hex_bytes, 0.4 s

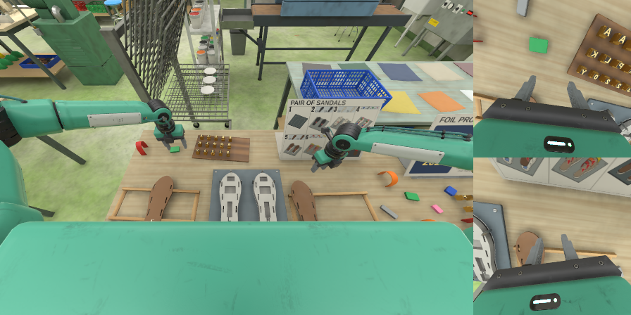R 356 602 335, -1 100 0, 96 1 30, 38. L -283 600 452, 0 100 -1, 99 0 11, 66. Base. Head 0 57. Camera 1503, 0 84 54, 100 0 0

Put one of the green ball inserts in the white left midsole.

7FA8007FE800800800A7F9896C58118038037CB65A800800800800800
